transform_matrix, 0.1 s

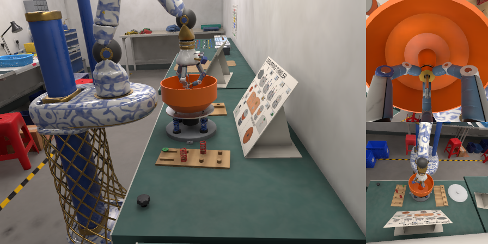R 376 -15 195, -1 0 -100, -97 -25 1, 26, tips 0 -21 132, 18 10 132, -18 10 132. Base. Camera 449 -1065 506, -9 91 -40, 100 7 -6
matrix: 0.254 -0.967 -0.007 0.376 -0.967 -0.254 0.001 -0.015 -0.003 0.007 -1.000 0.195; gripper: 0.026; thumb: 0.000 -0.021 0.132; index: 0.018 0.010 0.132; middle: -0.018 0.010 0.132
base: 0.000 0.000 0.000

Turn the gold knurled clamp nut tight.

matrix: 0.296 -0.955 -0.007 0.376 -0.955 -0.296 0.001 -0.015 -0.003 0.007 -1.000 0.196; gripper: 0.025; thumb: 0.000 -0.022 0.132; index: 0.019 0.010 0.132; middle: -0.018 0.011 0.132
